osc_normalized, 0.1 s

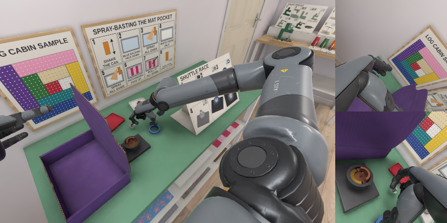R 545 -327 88, 0 0 -100, 84 54 0, 31, tips 17 14 109, 27 79 112, 6 44 75, -13 40 66. L 531 -6 350, 54 -78 -32, -65 -62 43, 96, tips 17 13 122, 29 -106 123, 6 -107 125, -18 -107 121. Base. Camera 111 -58 604, 54 -52 -66, -69 -72 0

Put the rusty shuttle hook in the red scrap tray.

[-0.003, 0.050, 0.005, 0.006, 0.010, 0.107, 0.52, 0.000, -0.044, 0.014, 0.007, 0.030, 0.003, 0.000, 0.000, 0.006, 0.000, 0.006, 0.012, 0.000, 0.000, 0.000, 0.000, 0.000, 0.000, -1.00, 0.000, 0.000, 0.000, 0.000, 0.000, 0.000, 0.000, 0.000, 0.000, 0.000, 0.000, 0.000, 0.000, 0.000, 0.000]
